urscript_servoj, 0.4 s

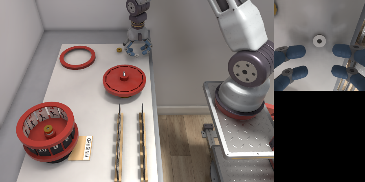R joints 46 38 110 1 32 122, 647 -375 53, 0 1 -100, -98 -19 -1, 37, tips 18 -26 130, 18 26 131, -18 26 131, -18 -26 130. Torso joints 411. Base. Camera 677 619 807, -2 -70 -72, -100 3 0
servoj([0.8025, 0.6578, 1.9241, 0.0188, 0.5645, 2.1323])
rq_move(181)
set_thumb([0.018, -0.026, 0.130])
set_index([0.018, 0.026, 0.131])
set_middle([-0.018, 0.026, 0.131])
set_ring([-0.018, -0.026, 0.130])
set_torso([0.411])
set_base([0.000, 0.000, 0.0000])

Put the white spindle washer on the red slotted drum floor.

servoj([0.8006, 0.6746, 1.9290, 0.0125, 0.5385, 2.1394])
set_index([0.018, 0.026, 0.130])
set_ring([-0.018, -0.026, 0.131])
set_base([0.000, 0.000, 0.0001])
